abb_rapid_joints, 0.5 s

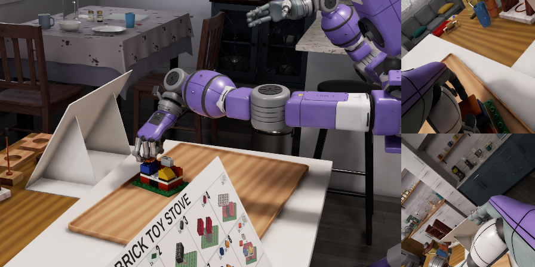R joints 77 72 2 115 -82 62 -91, 496 -249 417, 28 94 -21, 94 -31 -12, 96, tips 15 -12 123, 21 106 124, 4 106 125, -13 107 122. L joints 119 8 -82 38 46 -95 99, 715 173 73, 3 -3 -100, -35 -94 2, 15, tips 17 -25 107, 18 -67 108, 6 -44 63, -10 -43 56. Torso joints 322. Base. Camera 190 1570 680, 25 -91 -33, -96 -28 3
T_ROB_R: MoveAbsJ [77.1,71.8,2.4,115.5,-82.4,62.0,-90.6], vmax, fine, tool0;
T_ROB_R: g_MoveTo 96.0;
T_ROB_R: Set_thumb [14.9,-12.0,123.1];
T_ROB_R: Set_index [21.1,105.6,124.2];
T_ROB_R: Set_middle [3.9,106.3,125.3];
T_ROB_R: Set_ring [-12.5,106.7,121.6];
T_ROB_L: MoveAbsJ [119.2,7.7,-82.4,38.2,46.0,-95.1,98.6], vmax, fine, tool0;
T_ROB_L: g_MoveTo 15.5;
T_ROB_L: Set_thumb [17.4,-25.2,106.8];
T_ROB_L: Set_index [17.9,-67.1,108.1];
T_ROB_L: Set_middle [6.5,-44.3,62.7];
T_ROB_L: Set_ring [-10.3,-43.0,56.1];
Set_torso [322.4];
Set_base [0.0,0.0,0.0];

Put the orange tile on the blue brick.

T_ROB_R: MoveAbsJ [77.0,71.8,2.4,115.5,-82.4,62.0,-90.6], vmax, fine, tool0;
T_ROB_L: MoveAbsJ [118.5,8.0,-82.5,38.8,45.6,-94.7,99.2], vmax, fine, tool0;
T_ROB_L: g_MoveTo 0.1;
T_ROB_L: Set_thumb [17.7,-34.9,103.3];
T_ROB_L: Set_index [19.4,-56.2,103.5];
T_ROB_L: Set_middle [6.5,-44.3,62.6];
T_ROB_L: Set_ring [-10.3,-42.2,56.8];
Set_base [0.0,0.1,0.0];
